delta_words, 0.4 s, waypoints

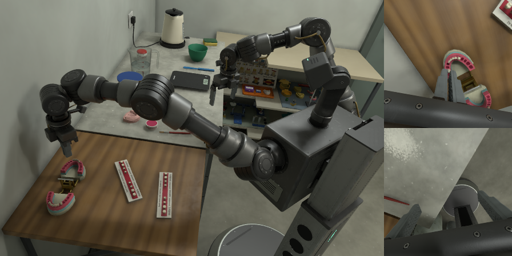R 201 653 1061, 0 100 0, 82 0 58, 110. L -350 688 697, 1 100 0, 71 0 -71, 5. Base. Camera 774, 6 61 79, 99 -10 0

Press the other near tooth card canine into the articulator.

R right 0 L left 2 down 4 tipaway 0 close 1 B500500500
